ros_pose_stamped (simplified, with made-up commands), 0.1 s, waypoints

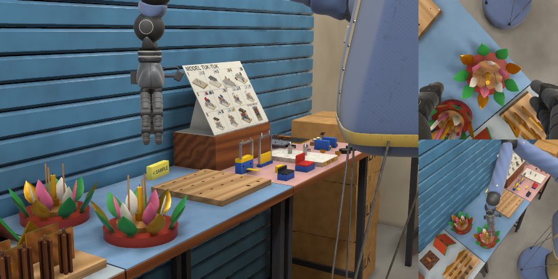R 648 3 260, 0 1 -100, -28 96 1, 146, tips 0 -86 177, 15 81 179, -15 84 178. Base. Camera 274 1370 503, 16 -97 -19, -99 -16 -1
pose: {position: {x: 0.6480, y: 0.0027, z: 0.2599}, orientation: {x: -0.142, y: 0.990, z: 0.005, w: 0.003}}
gripper: {position: 0.1463}
thumb: {thumb_x: 0.0000, thumb_y: -0.0865, thumb_z: 0.1768}
index: {index_x: 0.0152, index_y: 0.0807, index_z: 0.1790}
middle: {middle_x: -0.0152, middle_y: 0.0839, middle_z: 0.1783}
base: {forward: 0.0000, left: 0.0000, turn_left: 0.000}

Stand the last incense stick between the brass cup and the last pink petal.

pose: {position: {x: 0.6344, y: -0.0003, z: 0.2702}, orientation: {x: -0.142, y: 0.990, z: 0.003, w: -0.002}}
gripper: {position: 0.1523}
thumb: {thumb_x: 0.0000, thumb_y: -0.0912, thumb_z: 0.1767}
index: {index_x: 0.0152, index_y: 0.0909, index_z: 0.1784}
middle: {middle_x: -0.0152, middle_y: 0.0906, middle_z: 0.1783}
base: {forward: 0.0000, left: 0.0000, turn_left: -0.001}
